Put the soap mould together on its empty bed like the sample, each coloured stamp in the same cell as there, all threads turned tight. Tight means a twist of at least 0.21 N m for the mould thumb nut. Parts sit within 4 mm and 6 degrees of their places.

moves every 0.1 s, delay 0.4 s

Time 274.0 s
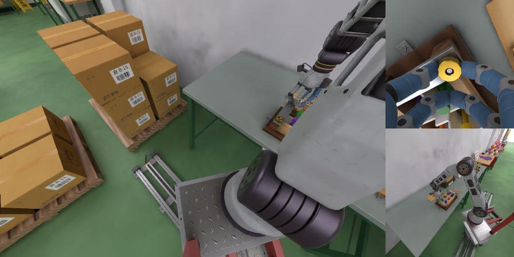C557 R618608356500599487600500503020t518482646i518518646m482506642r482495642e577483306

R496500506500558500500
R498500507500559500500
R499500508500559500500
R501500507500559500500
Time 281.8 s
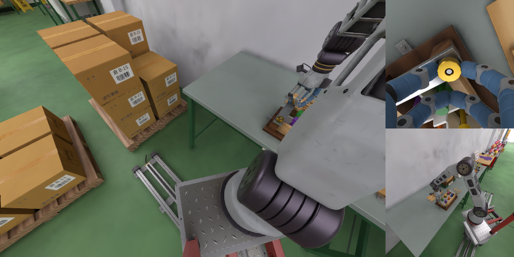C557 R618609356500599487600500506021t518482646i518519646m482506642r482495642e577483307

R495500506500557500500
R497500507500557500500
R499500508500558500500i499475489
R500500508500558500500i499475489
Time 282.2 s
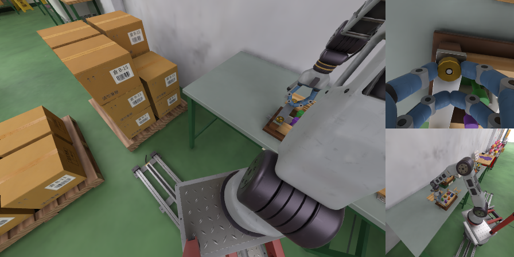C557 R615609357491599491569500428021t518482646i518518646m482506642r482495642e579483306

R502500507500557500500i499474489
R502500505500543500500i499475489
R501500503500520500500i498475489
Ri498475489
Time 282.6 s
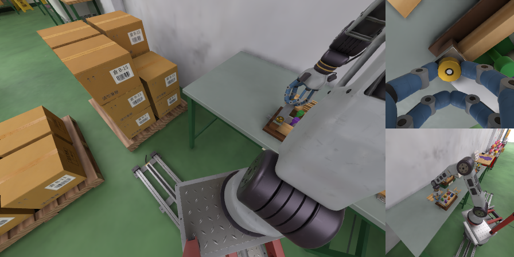C557 R614609360487599499500499400021t518482646i518519646m482506642r482495642e579483305

R500500500i498475489
Ri498476490
Rt500508497i499488496m500494498r500505498
R500500500500499500500t500499500i500500501m500500501r500500501
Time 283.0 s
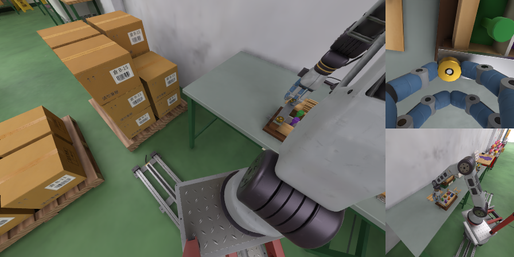C557 R614609362489599506443499418021t518482646i518519646m482506642r482495642e579482304

R500500500500498500500i500501500m500501500r500499500
R500500500500498500500
R500500499500494500500t500499500i500500499m500501499r500499499
R499500498500487500500i500501500r500499500
R499500496500473500500t500495500i500504500m500506501r500494501
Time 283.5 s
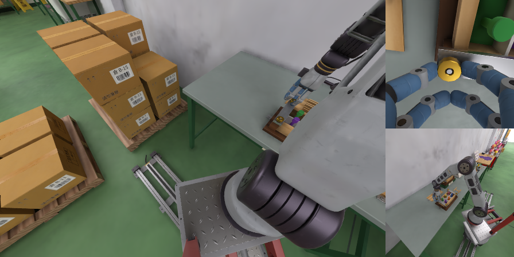C557 R614609362489599506444499417025t518480647i518520647m482507643r482493643e578482304

R499500494500456500500t500493500i500507500m500513503r500487503
R500500493500445500500i500505499m500514503r500485503
R500500493500442500500t500498500i500502500m500512503r500488503
R502500493500442500500t500501500i500499500m500507502r500492502
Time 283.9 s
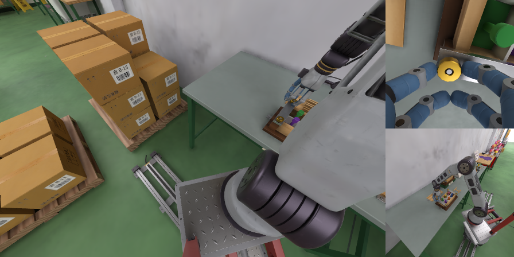C557 R614609362488599505457499410027t518479647i518521647m482508642r482492642e579482304

R504500494500442500500m500504501
R505501495500442500500
R506500496500442500500
R506500497500442500500m500501500
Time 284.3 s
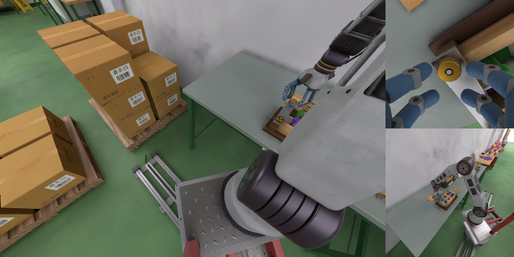C557 R614609358488599495536499407038t518473647i518527646m482522646r482478646e579483305

R507500499500442500500
R507500500500442500500
R507500501500442500500
R506500503500442500500
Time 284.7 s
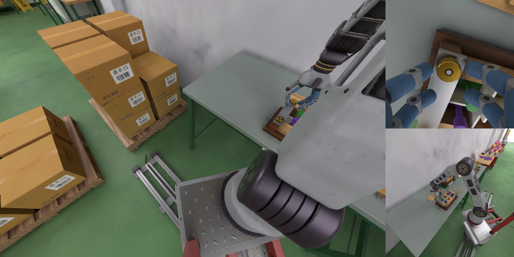C557 R617609356496599488595500468036t518474647i518525647m482525646r482475647e578483307

R506500505500442500500
R505499506500442500500
R503500507500442500500
R501500507500443500500
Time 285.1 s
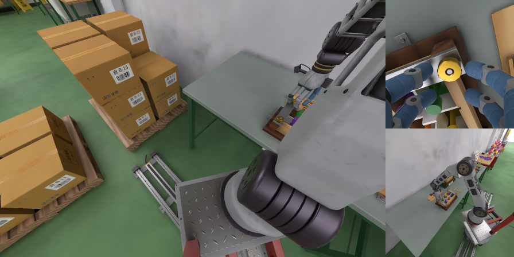C557 R620609356506599489585501552036t518474647i518525647m482525646r482475647e577482306

R500500507500445500500
R499500506500447500500
R498500505500448500500
R497500505500449500500
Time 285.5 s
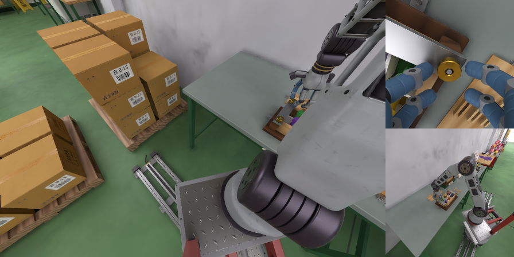C557 R622609359512599498515501599036t518474647i518525647m482525646r482475647e575481305

R495500505500449500500
R494500504500449500500
R494500503500449500500
R494500502500449500500
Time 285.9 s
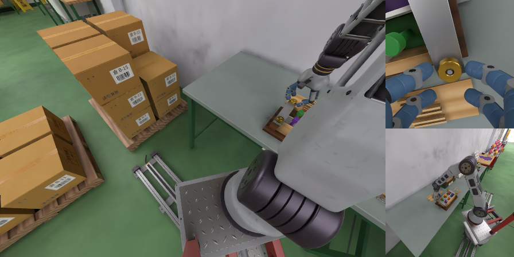C557 R621609362509599507440500580036t518474647i518525647m482525646r482475647e575480303

R496500501500461500500
R498500500500481500500
hold
hold
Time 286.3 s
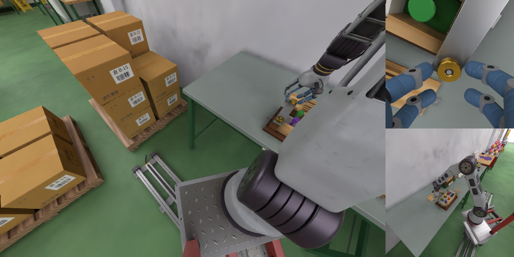C557 R618609364502599511401500516036t518474647i518525647m482525646r482475647e576480303

hold
Rt500504500i500497500m500497500r500504500
R500500500500501500500t500508500i500493500m500494500r500507500
Rt500511500i500490500m500490500r500510500
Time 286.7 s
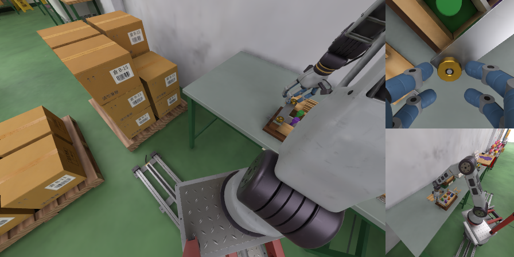C557 R617609364498599512400500490036t518474647i518525647m482525646r482475647e577481303

R500500500500502500500t500506500i500490500m500490500r500505500
Rt500501499i500499500m500495500r500505500
R500500500500503500500t500503499i500498499r500501500
R502500500500511500500t500517493i500479491m500483492r500519492
R503500499500521500500t500530486i500461479m500466480r500535479
R504500499500534500500t501538477i500450465m500457468r500544467
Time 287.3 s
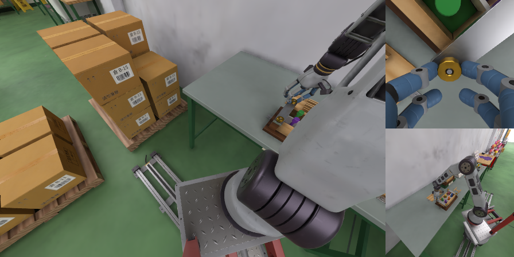C557 R617609364499599512400500492023t518481648i518520647m482517646r482483647e577481303

R505500498500545500500t501535480i500453469m500468477r500533476
R505500497500550500500t501534481i500455471m500470480r500531479
R505500496500550500500t500532482i500457473m500472481r500529480
R504500495500550500500t500531483i500458474m500473482r500528481
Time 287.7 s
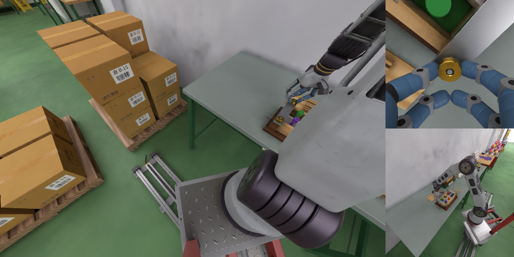C557 R618609364501599512400500509020t518483647i518518647m482505642r482495642e577480303

R503500494500551500500t500530484i500458475m500474483r500527482
R502500494500552500500i500459476m500475484r500526483
R501500493499554500500t501529485
R499500493500555500500i500460476
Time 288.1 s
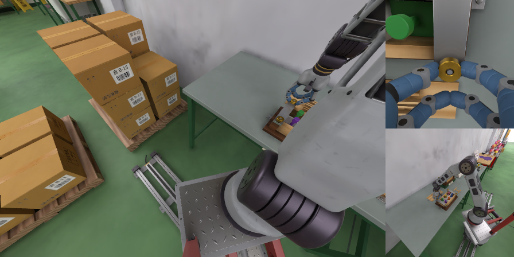C557 R621609363508599508430500571019t518483646i518518646m482505642r482495642e576480303

R498500493500556500500
R497500494500556500500
R495500495500556500500
R494500496500556500500
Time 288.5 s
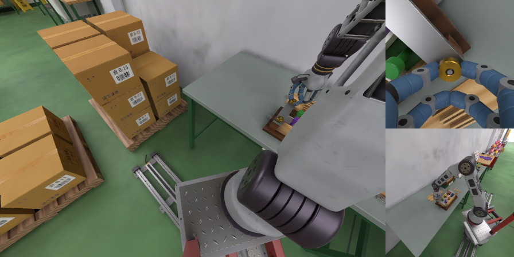C557 R622609360512599499500501600019t518483646i518518646m482505642r482495642e575481304

R494499497500556500500
R494500499500556500500
R493500500500556500500
R493500501500556500500
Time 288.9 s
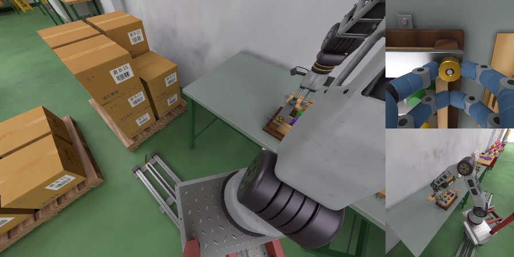C557 R621609357508599490574501567019t519483647i518518646m482505642r482495642e576482306

R494500502500556500500t500529485i500460477m500476485r500525484
R495500504500556500500
R496500505500556500500
R497500504500546500500
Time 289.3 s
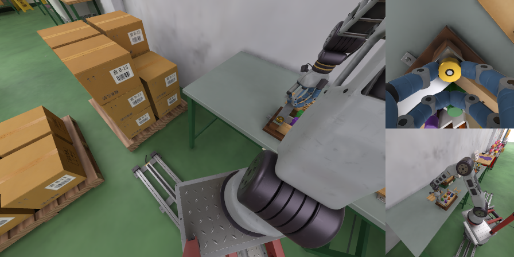C557 R617609356498599487599500490019t518483647i518518646m482505642r482495642e578483307

R501500505501525499500t503529485i500462478
Rt504528486i500463479m500477486r500524485
Rt504527486i500464480m500478487r500523486
Ri499464480
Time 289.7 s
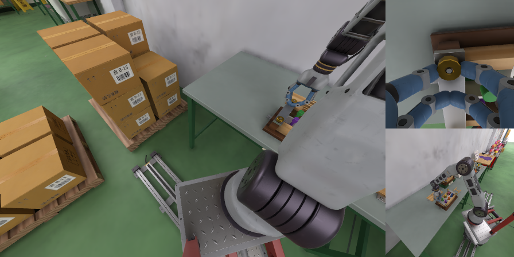C557 R614609357489599491560500420019t515483647i518517646m482505642r482495642e579483306

R504499503500506499500t503527487i499465481m500479488r500522487
R503500503500519500500i499464481
R502500504500529500500i499464480
R502500505500532499500t502526487i499465481r500521487
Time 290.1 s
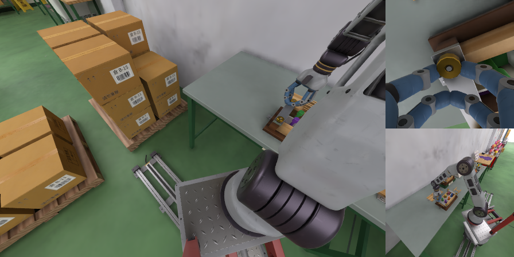C557 R613609358488599494541500409019t516483647i518518646m482505642r482495642e579483306

R501500504500527499500i498465481m500480488
R502500502500515500500i498465482r500521488
Rt502525488i498465482
Rt502526487i498465481m500479488r500522487
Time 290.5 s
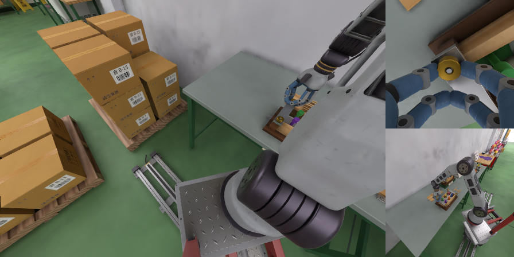C557 R613609359487599497518500402020t517482647i518518646m482505642r482495642e579483305

Ri498465481
Rt501515494i499479492m500488494r500513494
Rt500501500i500498500m500499500r500501500
R504501499t500499500i500501500m500501500r500499500
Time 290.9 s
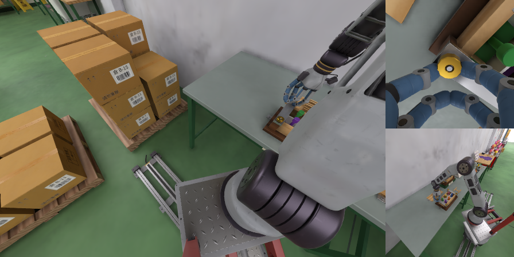C557 R613609360486599500493499400018t516483647i518518646m482505642r482495642e579483305

hold
R503501499500500499500t501500499i500500499m500500499r500500499
Rt501501499i500500499m500500499r500500499
Rt501498499i500503500m500503500r500497500
R501499500t502494499i500508500m500513502r500487502
R500495500t502490499i500513500m500518503r500482503
